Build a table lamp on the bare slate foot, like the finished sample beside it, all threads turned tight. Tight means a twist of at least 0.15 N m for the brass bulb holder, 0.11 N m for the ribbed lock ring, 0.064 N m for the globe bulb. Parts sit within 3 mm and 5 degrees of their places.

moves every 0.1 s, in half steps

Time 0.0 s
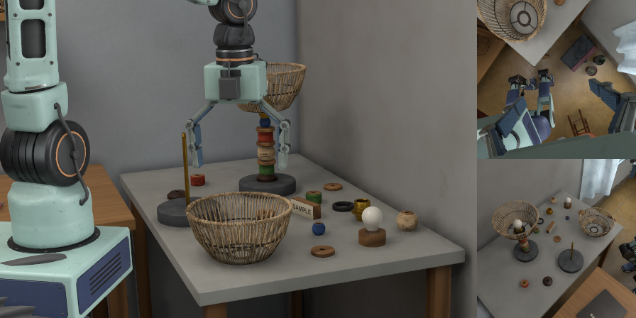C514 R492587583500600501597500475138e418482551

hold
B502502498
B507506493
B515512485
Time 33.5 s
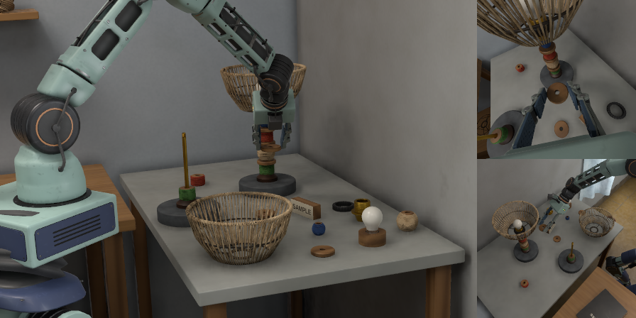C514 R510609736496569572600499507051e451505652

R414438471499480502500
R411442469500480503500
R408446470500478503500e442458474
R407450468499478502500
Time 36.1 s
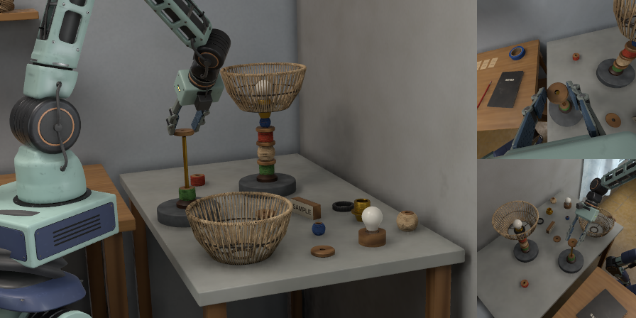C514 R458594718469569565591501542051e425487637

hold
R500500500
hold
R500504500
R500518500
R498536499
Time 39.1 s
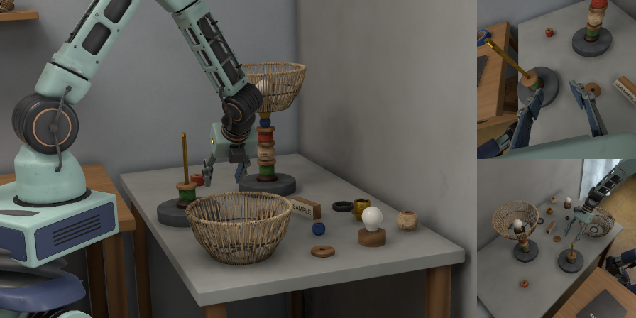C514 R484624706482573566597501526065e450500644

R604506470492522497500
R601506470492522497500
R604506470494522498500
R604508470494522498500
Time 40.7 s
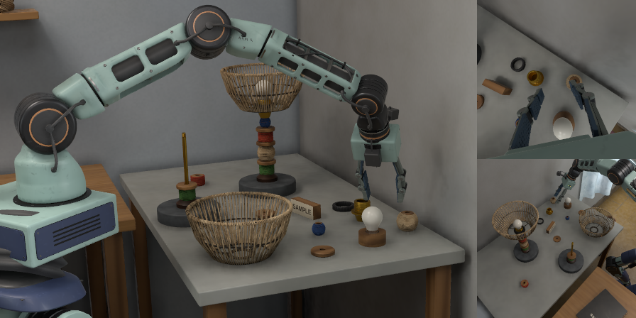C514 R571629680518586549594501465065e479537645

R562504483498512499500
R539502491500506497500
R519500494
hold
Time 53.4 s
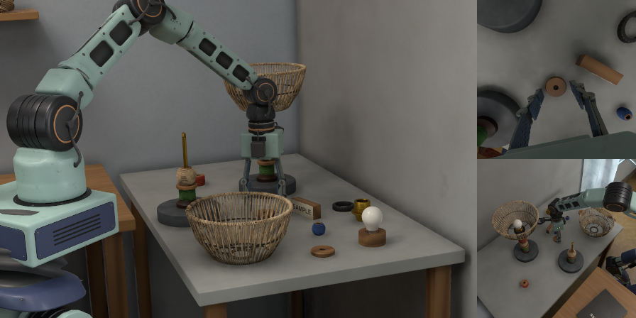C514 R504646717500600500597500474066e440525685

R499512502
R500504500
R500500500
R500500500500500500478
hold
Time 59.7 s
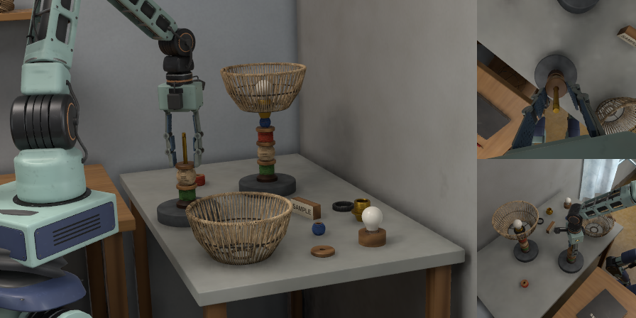C514 R456615719500600500597500475050e406495667

hold
R500500500
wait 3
R500500500500500500514
hold
hold
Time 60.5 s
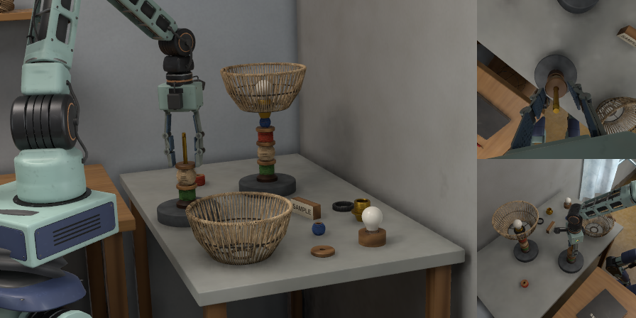C514 R456615719500600500597500475056e406495667

hold
hold
hold
R500496500
R500482503
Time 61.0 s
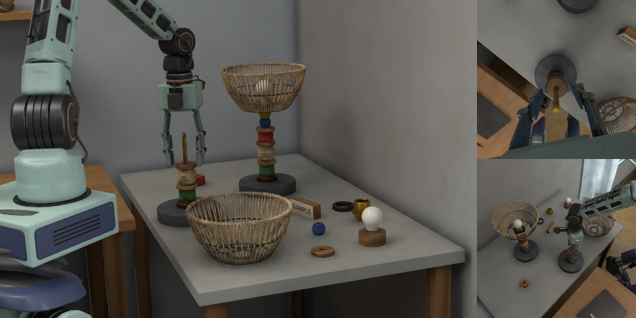C514 R456614719500600500597500474065e406495667

R498476516503500500500
R500484544507498498500
R502500571510496497492
R502516588512494497500
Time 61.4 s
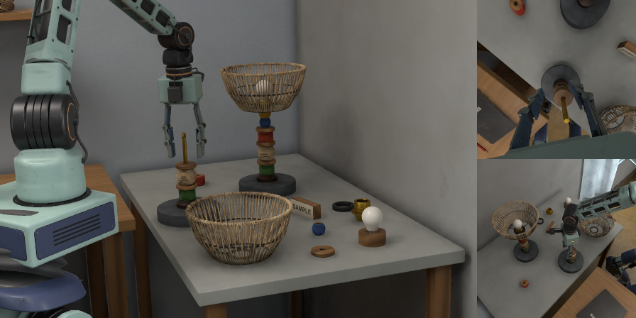C514 R457612731502600505597500476058e406496669

R503526597515492496500
R503530597517492497500
R503532597517494497500
R502532598517494497500
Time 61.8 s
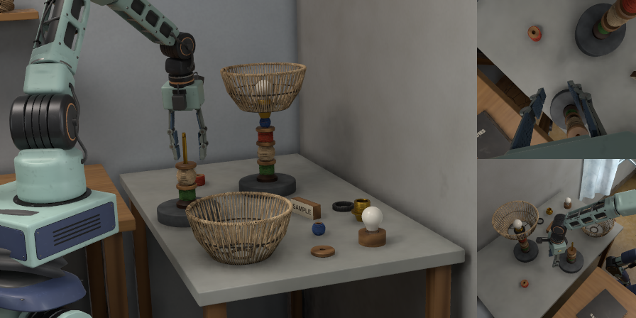C514 R457618752503599516598500481057e409504679

R501532600517492497500e510544544
R502532598518492496500
R503532597518492496500
R505530598517494497500
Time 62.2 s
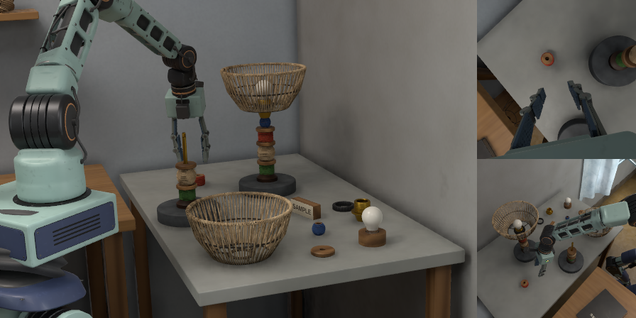C514 R457625773504596527599500487057e412515688

R503530594517494497500
R502528586517494497500
R501522570513494499500
R503514550508498499500
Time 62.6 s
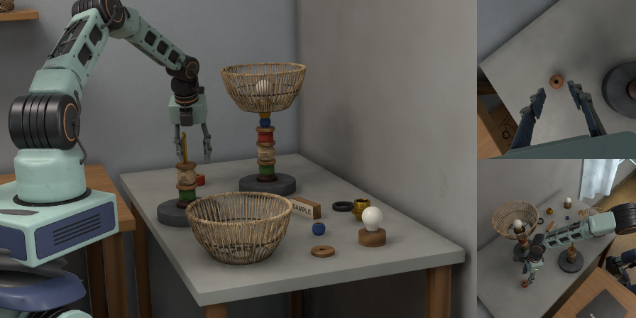C514 R457630789503593535600500491057e416526696

R503508530506500499500
R501504513
hold
R500500500
hold
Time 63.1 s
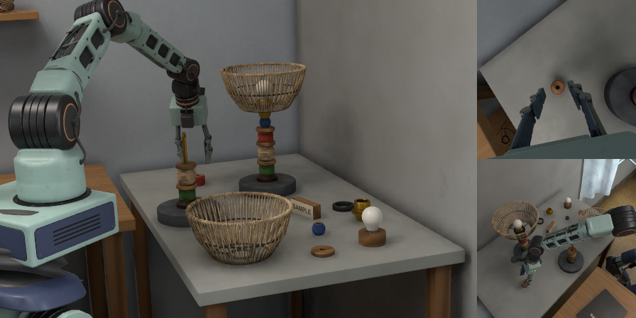C514 R457631793503593538600500491057e417529697

hold
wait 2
R500516503
R500534503
R501552506
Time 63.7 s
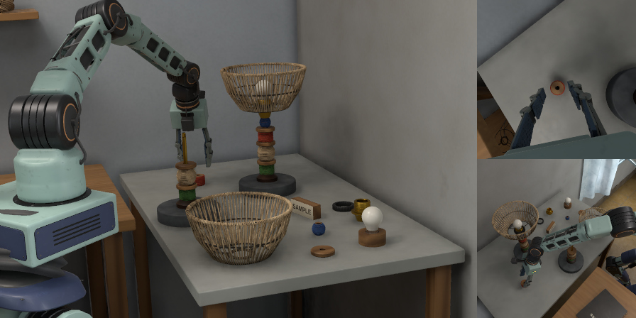C514 R457635793503593537600500491057e417531698

R501556506
R501548506
R501530506
R500514503
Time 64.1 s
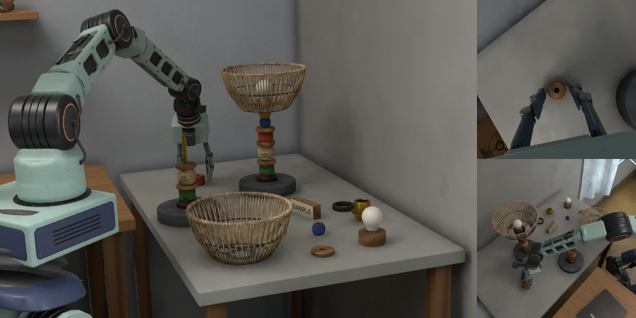C514 R458645795503593537600500491057e419538701

hold
hold
R500498500500500500478
hold
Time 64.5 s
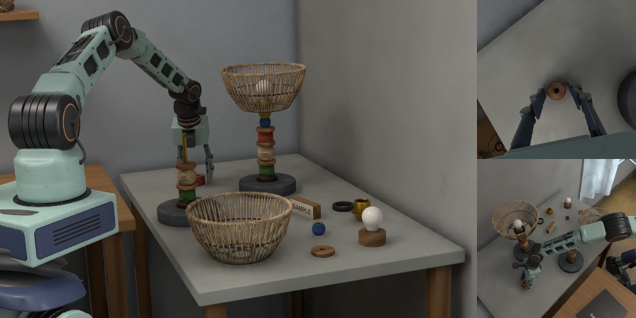C514 R458645795503593538600500491055e419538701

hold
hold
hold
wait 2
R500500500500500500490
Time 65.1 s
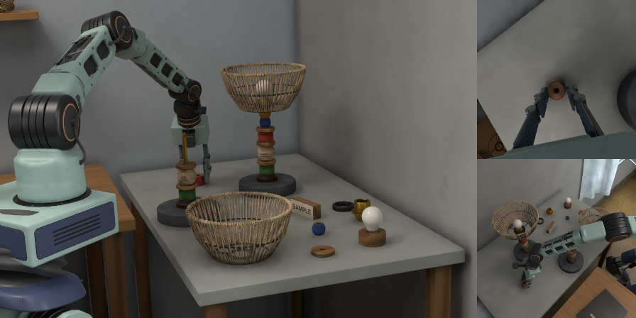C514 R458645795503593538600500491041e419538701

hold
hold
hold
hold
R500480500
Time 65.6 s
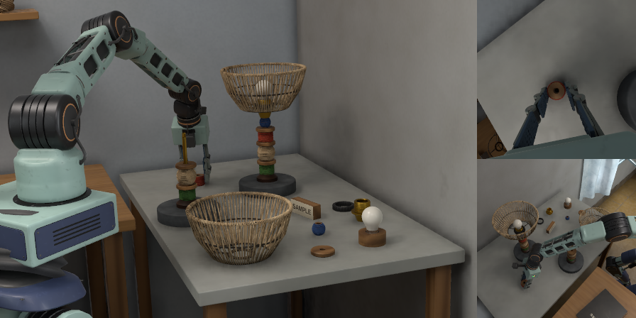C514 R458645795503593538600500491041e419538701

R499458494500498500500e488476493
R499436474500492500500e491448478
R500424453498486499500
R499416437499484502500
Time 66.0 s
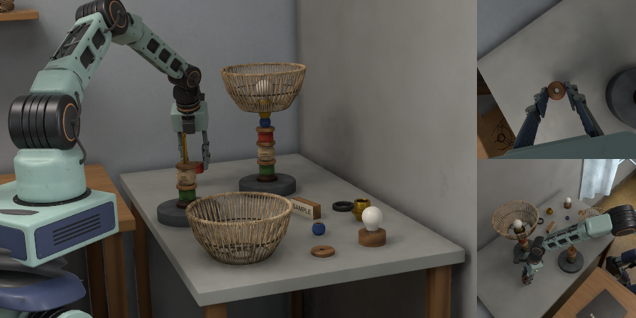C514 R458633789502592538600499497041e418527696

R498420429499484502500
R499424424497482500500
R498424422497482500500
R501426418497482500500
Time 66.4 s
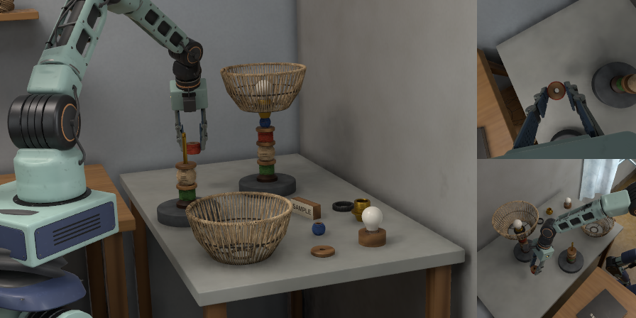C514 R457615773497592538600499509041e419509681

R499430417497482500500
R497434416499482502500
R498436412499482502500
R499440410497482500500
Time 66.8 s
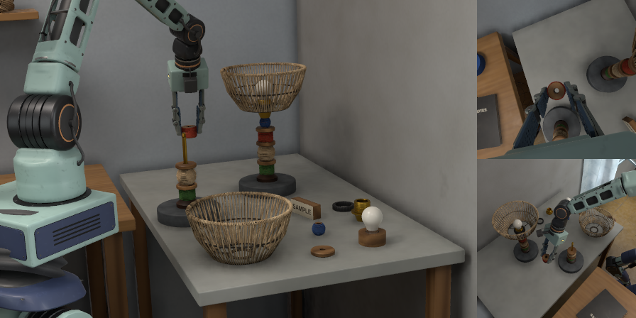C514 R457600755492592538597499522041e418495664

R497444406496482502500
R498448402496482502500
R501454401499482502500
R500460408499482502500
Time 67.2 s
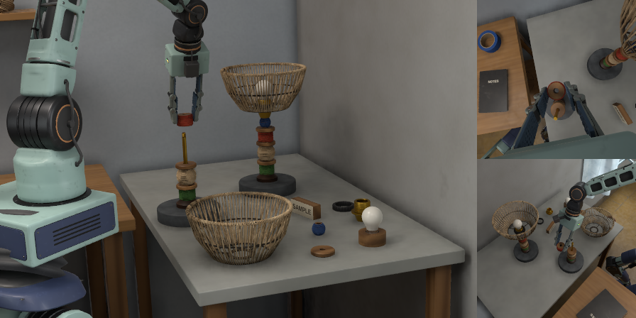C514 R457589734487592536594499535041e415487647

R499464420497484500500
R498474442
R498484462497496500500
R501494481
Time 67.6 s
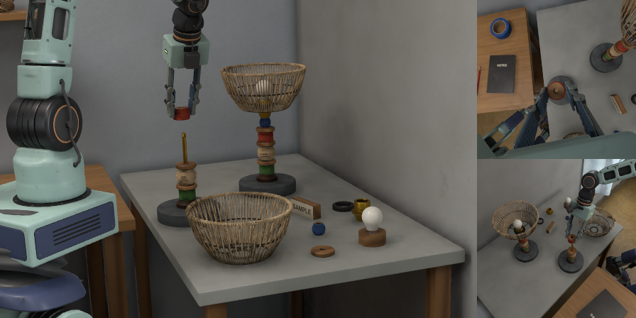C514 R456583720484593534591500542041e412484637

hold
hold
hold
hold
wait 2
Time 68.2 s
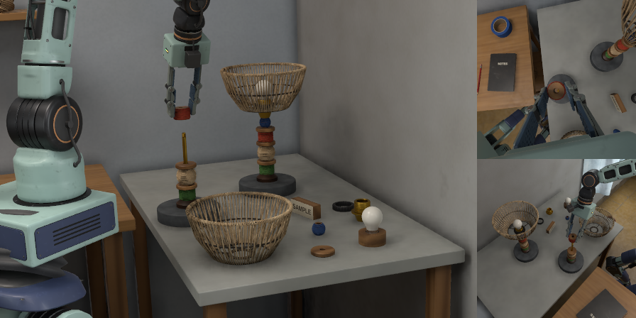C514 R457583720484593534591500542041e412484637

R502516497
R505532494
R504536495
R501530498
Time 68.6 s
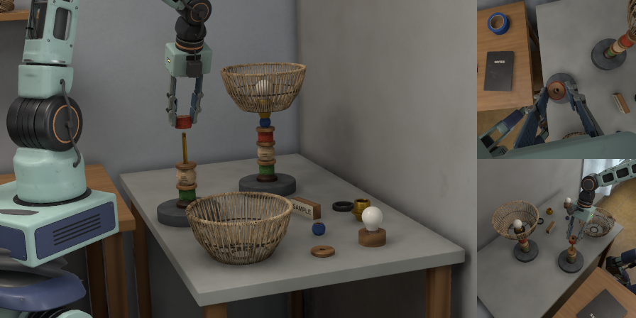C514 R457588719484593534591500542041e414484639

R500522500
R500516500
R498512499
R500508500
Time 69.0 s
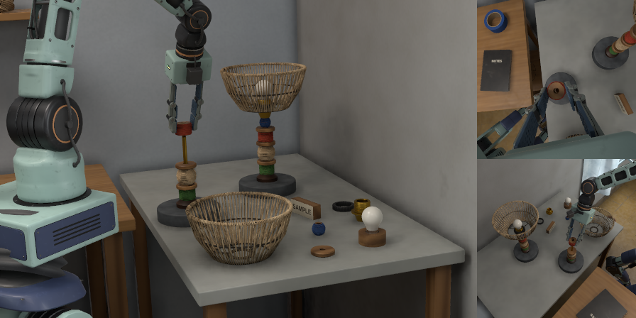C514 R457592719484593534591500542041e415485640

R500504500
hold
hold
hold
R500522500
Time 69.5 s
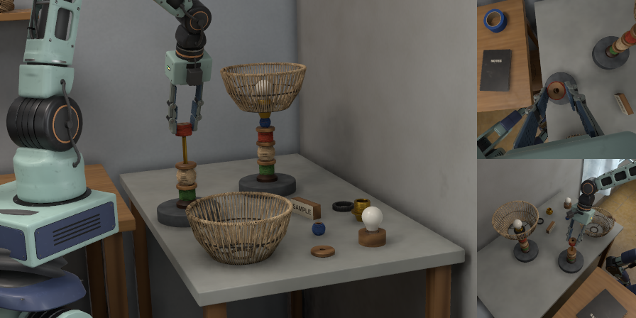C514 R457593719484593534591500542041e415485641

R500546500
R500568500e515514533
R500574497e517516537
R498560499
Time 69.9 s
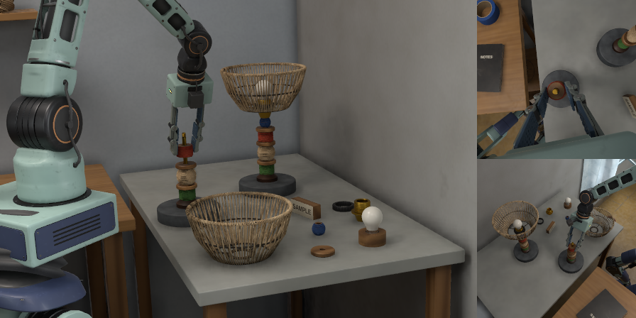C514 R457607719484593534591500542041e418488647

R500538497
R501518498
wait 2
R500500500500500500500
hold
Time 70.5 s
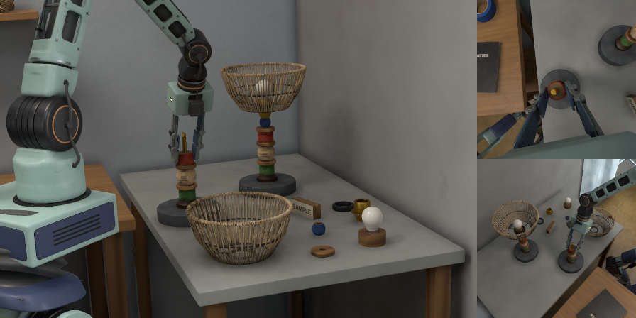C514 R457610719484593534591500542041e420489649

hold
hold
R500500500500500500513
hold
hold
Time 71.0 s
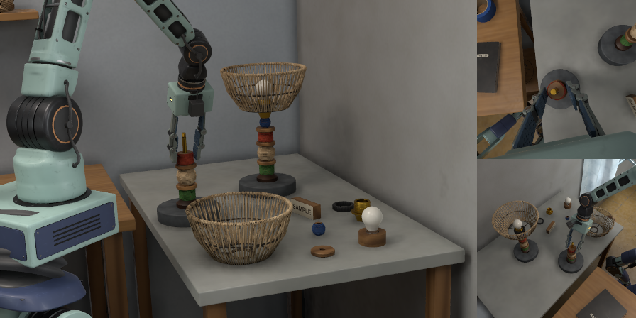C514 R457610719484592535591500542048e420489649

hold
R501496498
R506482489
R515474479498504499500
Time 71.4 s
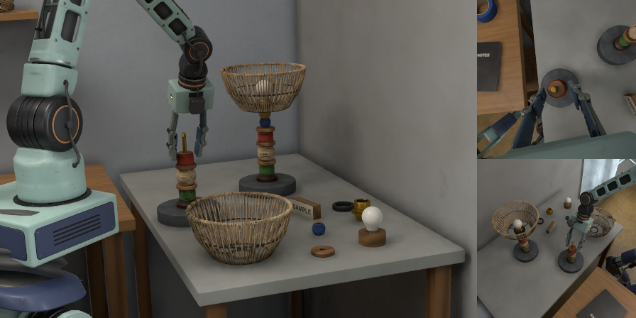C514 R458608717484593534591500542054e419488648

R531478468496512499500
R548488456494520498512
R564494443492526497500
R574502433490530497500
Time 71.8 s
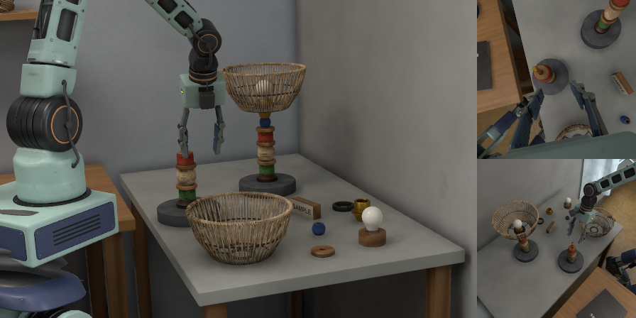C514 R470605707491594532596500527066e419487644

R581508431488532499500
R582510429488534499500
R583510427490534497500
R583510427490534497500
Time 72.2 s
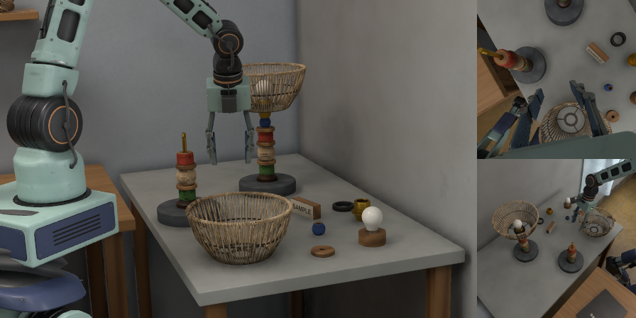C514 R486607693498596526600501505066e423488644

R582512426488534499500
R579512427487534501500e532518524
R579512424489534502500e535522526
R579512427489532502500
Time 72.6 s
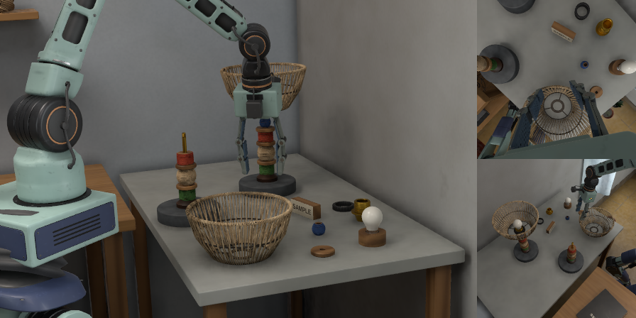C514 R506610674503599517597501476066e431492649

R580510425489532502500
R579510427489534502500
R580512425489534502500
R575522429490534503500
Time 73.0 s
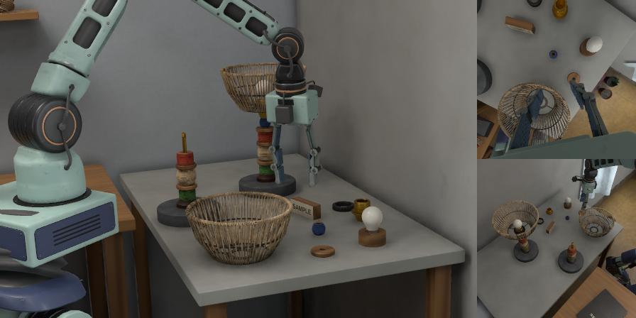C514 R523613658504600508588501452066e443499652

R569540434492534504500
R555560446492532504500
R533576469492530504500e551560528
R511576488493524502500
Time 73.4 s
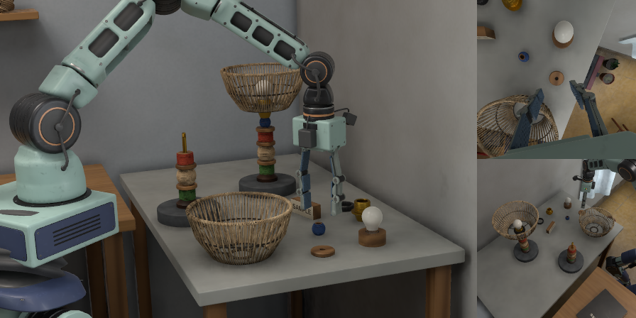C514 R533627649500600502574501432066e457512656

R501558498494514501500
R500534500
R499514502
hold
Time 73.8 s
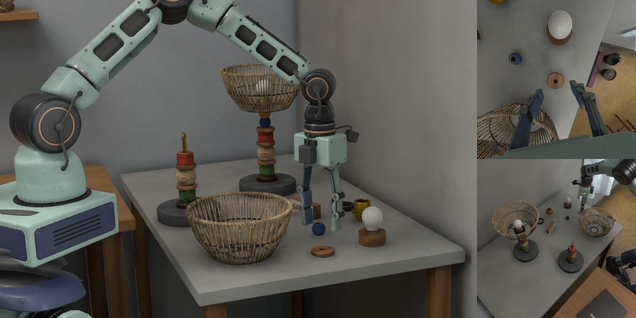C514 R533633648500600500571500430066e460517659

hold
hold
hold
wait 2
R502518501
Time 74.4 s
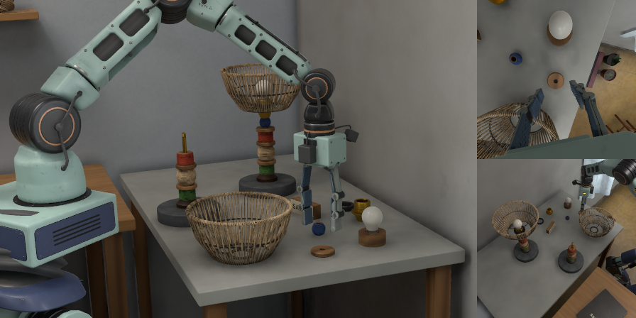C514 R533633649500600500571500430066e460517659

R500536503
R500552503
R500556503
R500548503
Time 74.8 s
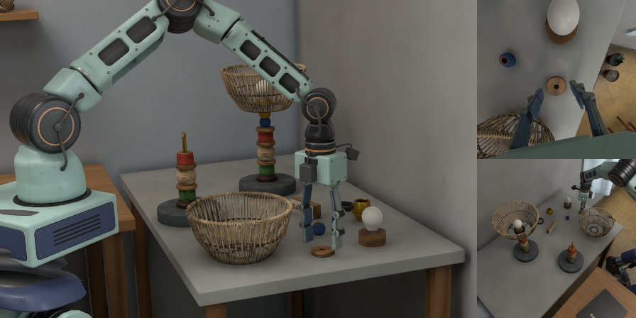C514 R533645649500600500571500430066e464522659

R499532502
R500514500
hold
hold
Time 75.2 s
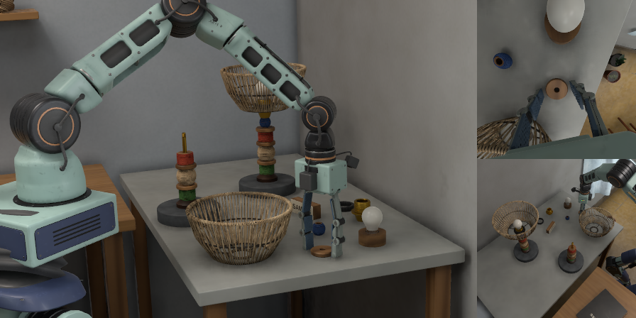C514 R534648649500600500571500430066e465524660

R500500500500500500479
hold
hold
hold
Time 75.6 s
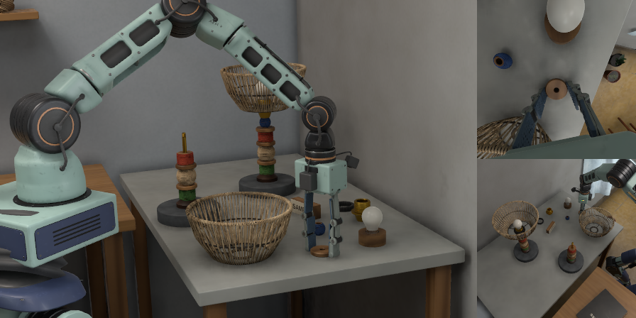C514 R534648649500600500571500430051e465524660

hold
hold
hold
R500498500500500500490
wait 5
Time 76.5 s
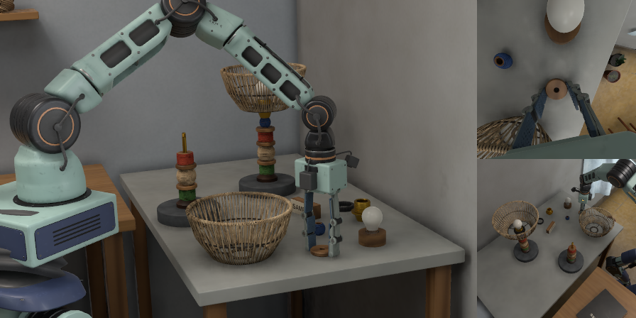C514 R534648649500600500571500430051e465524660

R500482500
R500460500
R500434500500496500500e476468499
R498414503500492500500e468460496
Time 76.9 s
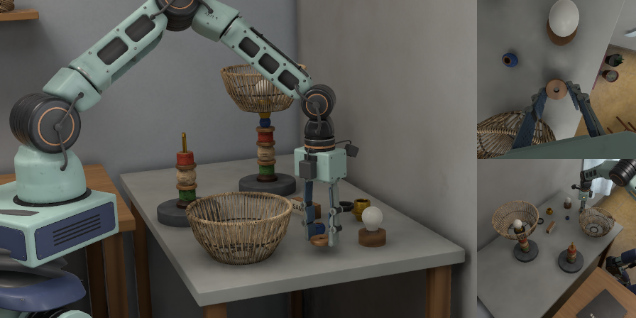C514 R534639649500600500572500430051e462520659

R492404514500482500500e462452492
R485404524500476500500e459452492
R475416544500472503500
R463432560499472502500
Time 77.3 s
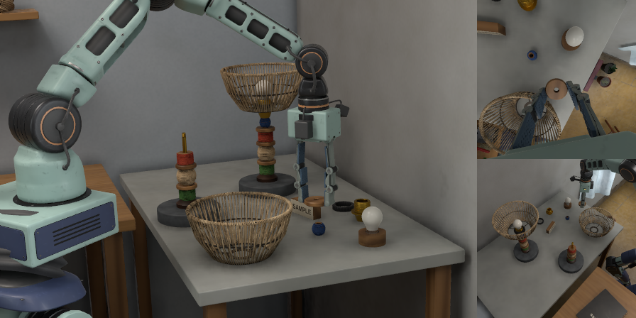C514 R530619655500600501582500443051e452509658

R454452576500472500500
R447466582500472500500
R445472581499470502500
R442472582500470503500
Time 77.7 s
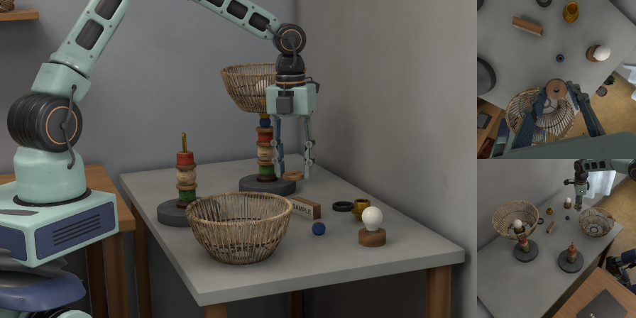C514 R519610672501600500593499463051e441502660

R439470579502472501500
R435466574502474501500e449478505
R430464568499472502500
R428462564499472502500
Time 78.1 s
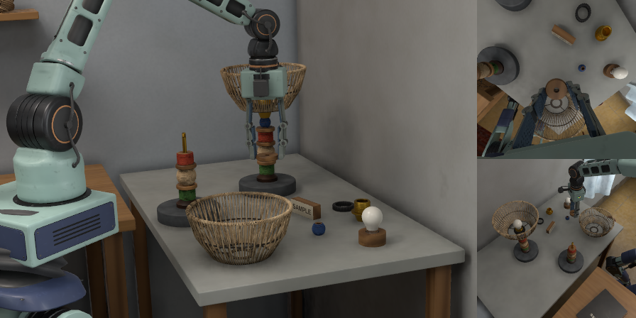C514 R504603688500600500599500483051e429497660

R426460560502472501500
R423462560502472501500
R421466556500472500500
R420468555499470502500
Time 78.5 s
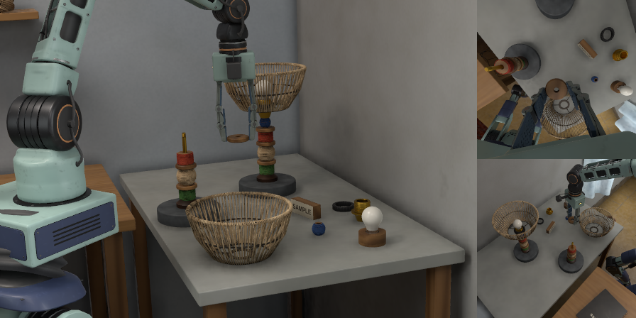C514 R487594701501600500600499505051e419491656

R417468555500470503500
R417470555502472501500
R418474557500472500500
R420476558499472502500
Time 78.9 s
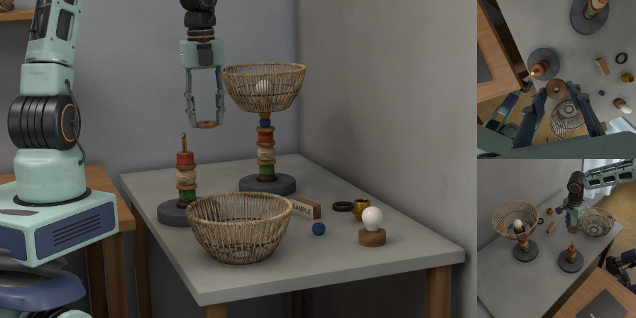C514 R469588713501600500596499527051e412488652

R427482558499476502500
R439486552502478501500
R458490541502486501500e485504514
R473494527
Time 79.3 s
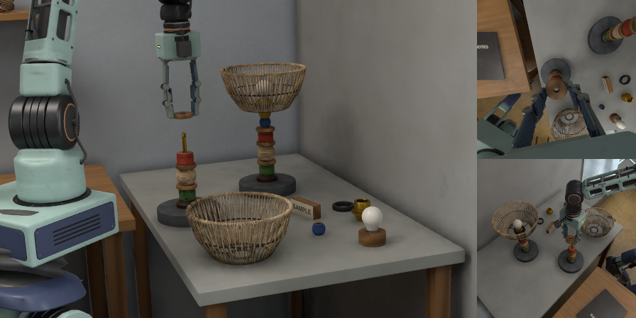C514 R456584724500600500591500542051e408489654

R488498513500498500500
hold
R500500500502500501500
hold
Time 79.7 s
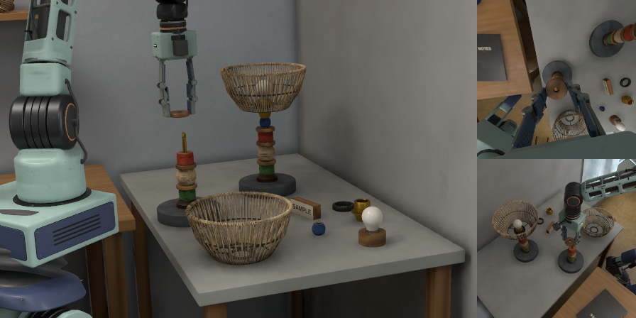C514 R454584725500600500591500542051e408489655

hold
hold
hold
R507510483
R513518469
